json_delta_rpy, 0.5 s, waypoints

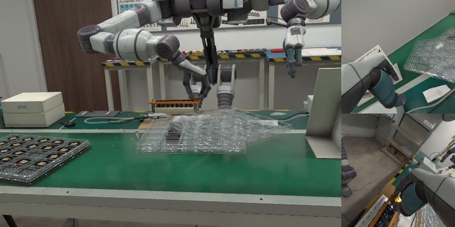R 499 80 87, 0 -1 -100, -37 93 -1, 18, tips 21 40 153, 34 78 155, 9 78 154. L 579 480 208, 1 0 -100, -98 -17 -1, 30, tips 22 -23 153, 22 -93 155, 9 -54 92. Base. Camera 1962 519 441, -90 -35 -27, -34 94 -6

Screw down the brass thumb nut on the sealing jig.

{"right": {"position": {"x": -0.2, "y": 0.0, "z": -0.1}, "rotation": {"roll": 0.7, "pitch": -0.1, "yaw": -42.3}, "grip": 0.01, "thumb": {"thumb_x": 1.1, "thumb_y": 4.8, "thumb_z": -1.0}, "index": {"index_x": -1.1, "index_y": -3.7, "index_z": -1.1}, "middle": {"middle_x": 0.0, "middle_y": -4.0, "middle_z": -1.0}}, "left": {"position": {"x": 0.4, "y": 0.5, "z": -0.4}, "rotation": {"roll": 0.1, "pitch": 0.1, "yaw": 0.0}, "thumb": {"thumb_x": -0.1, "thumb_y": -0.1, "thumb_z": 0.0}, "index": {"index_x": -0.1, "index_y": 0.1, "index_z": 0.0}, "middle": {"middle_x": -0.1, "middle_y": 0.5, "middle_z": -0.5}}}
